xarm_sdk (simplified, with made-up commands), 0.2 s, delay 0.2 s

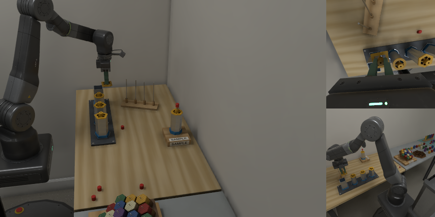R 444 319 965, 1 -1 -100, -5 -100 1, 17. Base. Camera 391 -1177 1672, 20 84 -50, 98 -21 4
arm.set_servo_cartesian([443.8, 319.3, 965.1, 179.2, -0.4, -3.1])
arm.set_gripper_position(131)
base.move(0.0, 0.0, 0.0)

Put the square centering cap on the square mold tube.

arm.set_servo_cartesian([401.2, 349.7, 961.2, 179.6, -0.2, -5.4])
arm.set_gripper_position(56)
